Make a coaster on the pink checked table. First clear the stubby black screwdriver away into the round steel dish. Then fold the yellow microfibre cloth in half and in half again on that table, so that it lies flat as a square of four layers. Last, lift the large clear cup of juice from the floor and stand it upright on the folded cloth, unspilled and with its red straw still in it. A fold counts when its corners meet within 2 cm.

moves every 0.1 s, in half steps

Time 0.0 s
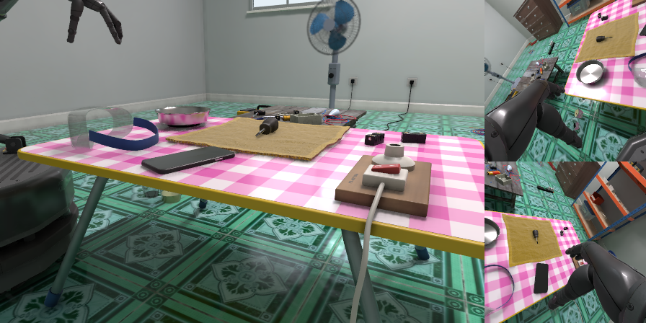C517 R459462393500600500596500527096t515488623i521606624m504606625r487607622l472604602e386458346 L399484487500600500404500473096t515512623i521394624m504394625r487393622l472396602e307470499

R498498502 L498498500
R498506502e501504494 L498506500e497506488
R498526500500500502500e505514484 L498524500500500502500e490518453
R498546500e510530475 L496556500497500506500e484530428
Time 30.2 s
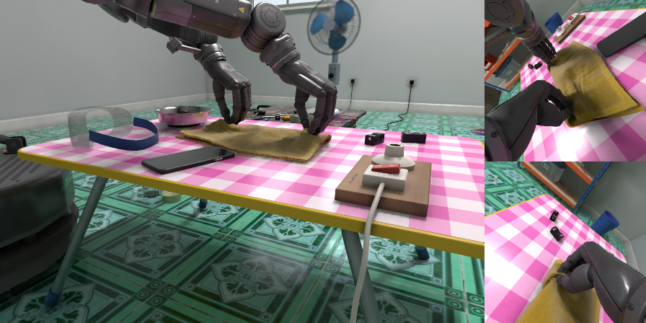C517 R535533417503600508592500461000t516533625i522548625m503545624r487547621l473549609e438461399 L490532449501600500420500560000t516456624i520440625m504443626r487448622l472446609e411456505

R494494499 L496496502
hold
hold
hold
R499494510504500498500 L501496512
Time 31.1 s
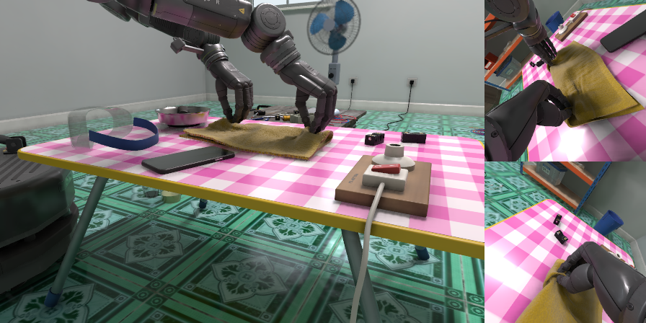C517 R537532421506599515592500461000t516533625i522548625m503545624r487547621l473549609e439460400 L492532454501600500420500560000t516456624i520440625m504443626r487448622l472446609e411455508

R497496508502500498500 L499496508
hold
hold
hold
Rt502529488i498486494m502497498r500503501l499502500 Lt503477488i500515494m501508496r500498500l500498500
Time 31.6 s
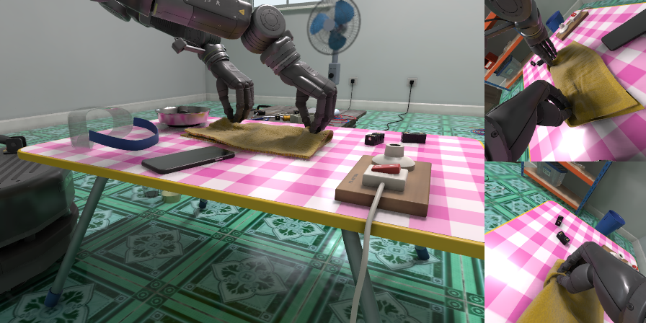C517 R537532422507599516592500461000t516533625i521548625m503545624r487547621l473549609e439459401 L492532455501600500420500560000t516456624i521440625m504443626r487448622l472446609e411455508

Rt500513495i499504500m500509500r500508501l498510501 L496498500t501495496i500503498m500498498r500492500l499490501
R496496498t499494499i501519501m499521501r498526502l498522501 Lt499517501i500491500m500489500r500481500l500481500
Rt500485500i502522501m500521501r499525500l500522500 Lt499524501i500486500m500488499r500485500l500482500
Rt500481501i501519499m501515500r501518499 Lt499525501i500486500m500486500l501489499
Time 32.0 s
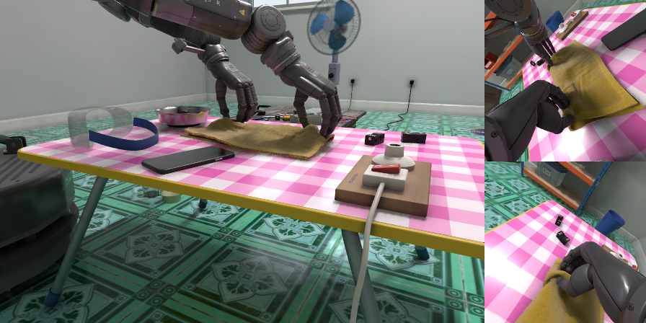C517 R537533422507599516592500461027t515525624i521568626m503566625r486572623l471571610e439459401 L492533455501600500420500560028t515474624i521429625m504432625r487431622l472427610e411455508

Rt500490501i500511499m501511500r502506499l502507499 Lt500512500i500493500m500492500r500493499l501494499
Ri500504499l501504499 Li500498500
Ri500501500 Lr500496500
Rt500501500 Lt500499500i500501500
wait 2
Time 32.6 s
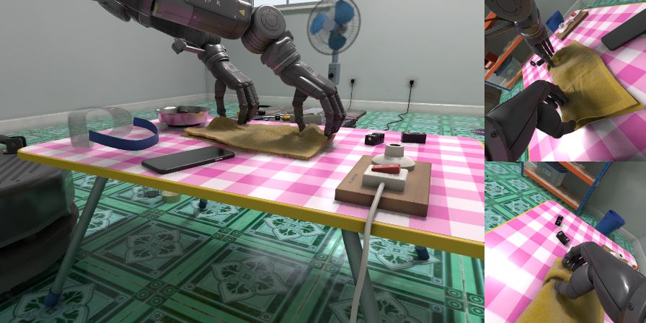C517 R537533422506599516592500461040t515519624i521574625m504574625r488575622l472577609e439459401 L492533455501600500420500560040t515481624i521426625m504426625r487425622l473423609e411455508

hold
L498498502
R496496500
L496498500
R494496501 L496498500
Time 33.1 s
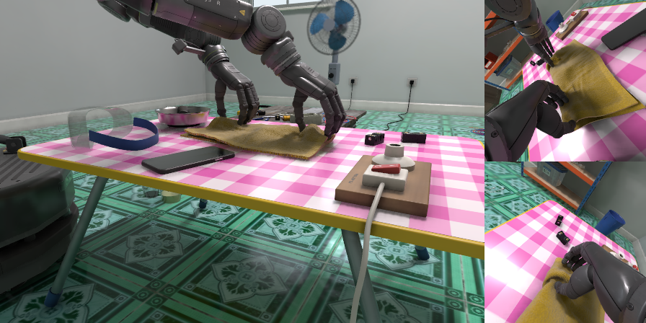C517 R537533422506599516592500461040t515519624i521574625m504574625r488575622l472577609e439459401 L492533455501600500420500560040t515481624i521426625m504426625r487425622l473423609e411456507

L496492500
L496480502
L498460502
L498440502
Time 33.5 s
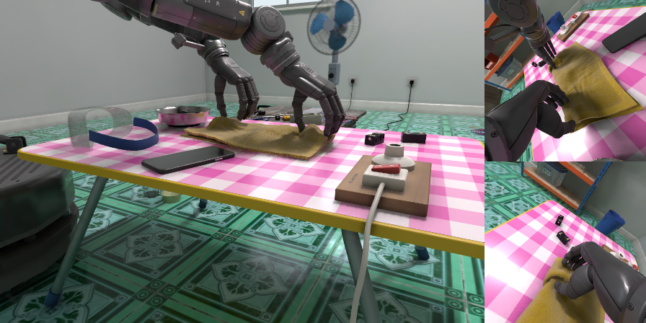C517 R537533422507599516592500461040t515519624i521574625m504574625r488575622l472577609e439459401 L492529455501600500420500560040t515481624i521426625m504426625r487425622l473423609e411455510

L498426500
L498420500
L496432500e512470525
L496448500e510474517
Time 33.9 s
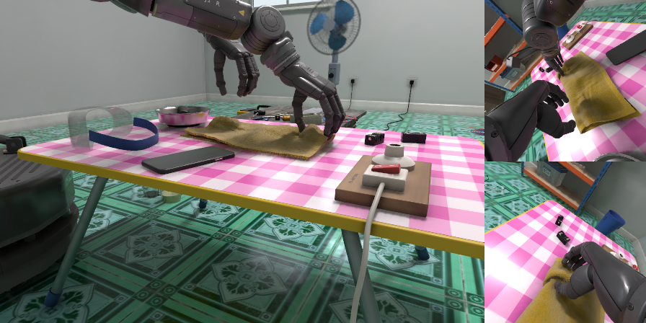C517 R537533422507599516592500461040t515519624i521574625m504574625r488575622l472577609e439459401 L492515455501600500420501560040t515481624i521426625m504426625r487425622l473423609e413449517

L498470502
L498484502
hold
hold
hold
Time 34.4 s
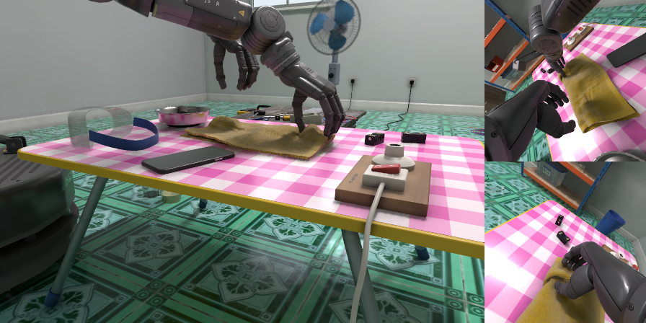C517 R537533422506599516592500461040t515519624i521574625m504574625r488575622l472577609e439460401 L492512455501600500420500560040t515481624i521426625m504426625r487425622l473423609e414447519

R498498500500498498500t500494500i500506500m500506500r500506500l500505500
R498502502500496498500t500489500i500511500m500511500r500511500l500511500
R498500504500492498500
R500496504500488498500
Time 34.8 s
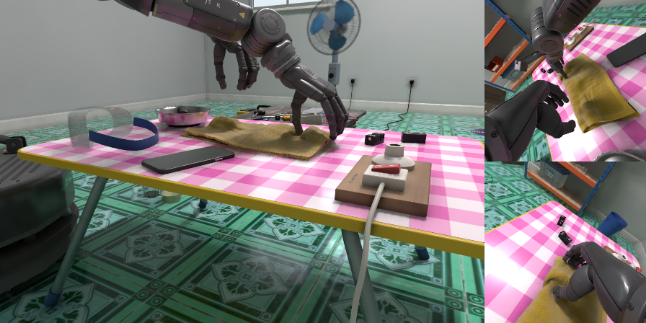C517 R537534423507598516593499465060t515510624i521585625m504585625r488585622l472588609e439459402 L492512455501600500420500560040t515481624i521426625m504426625r487425622l473423609e414447519

R500494504500486498500
R500494504500486498500
R499494506498486498500
R500494504498486498500
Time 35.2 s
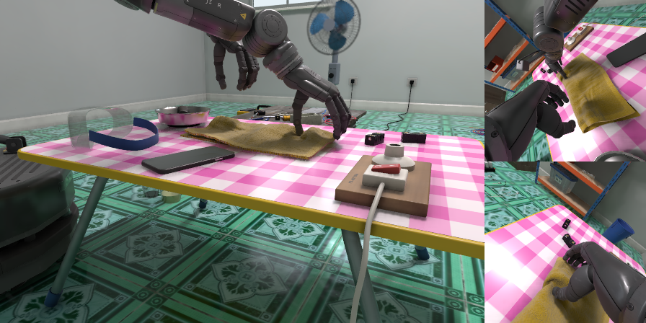C517 R538534424506598516597498474062t515509624i521585625m504585625r488586622l472588609e440457402 L492512455501600500420500560040t515481624i521426625m504426625r487425622l473423609e414447519

R497494506500490500500
R496494504500492500500
hold
hold
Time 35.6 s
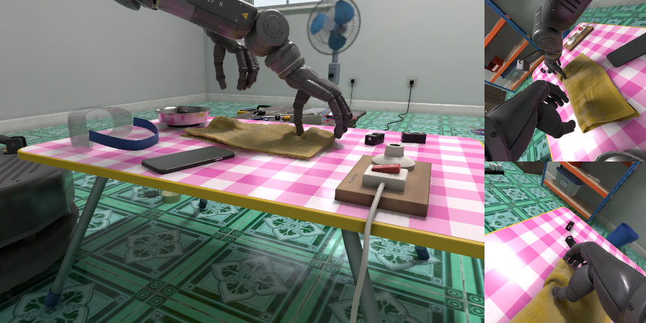C517 R539534425506598517598498479062t515509624i521585625m504585625r488586622l472588609e442454403 L492512455501600500420500560040t515481624i521426625m504426625r487425622l473423609e414447519

hold
hold
R494482497500504500500t500504500i500496500m500497500r500498500l500496500
R494470499498506500500t500506500i500494500m500495500r500495500l500494500
R490462499498506500500m500495500
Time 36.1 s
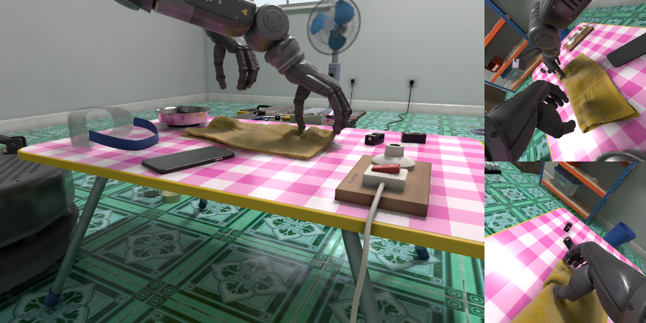C517 R539531425506599516597498476053t515513624i521581625m504582625r488583622l472583609e440458401 L492512455501600500420500560040t515481624i521426625m504426625r487425622l473423609e414447519

R486462499498508500500t500507500i500497500m500499500r500493500l500495500
R476472496498508502500t501518497i500491499m500496499r500494500l500496500
R466484495498508502500t500499500i500500501m500499500r499500500l500501500e479528472
R460496494498508502500i500503500e475530471
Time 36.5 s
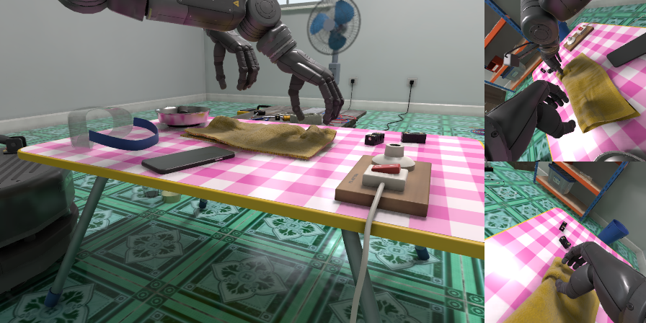C517 R534527424506599514596498471042t516521624i521577626m504579625r487578622l472581609e435465395 L492512455501600500420500560040t515481624i521426625m504426625r487425622l473423609e414447519

R462504496498506500500i500504500
R474516499498504500500
R488528501
R501530506
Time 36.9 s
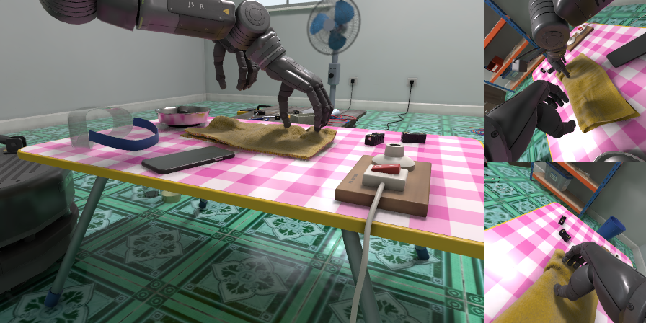C517 R530531423506599513595498468050t515514624i521579625m504579625r487580622l472582609e431469392 L492512455501600500420500560040t515481624i521426625m504426625r487425622l473423609e414447519

R509524511
R516510518
R516500518
R511496515
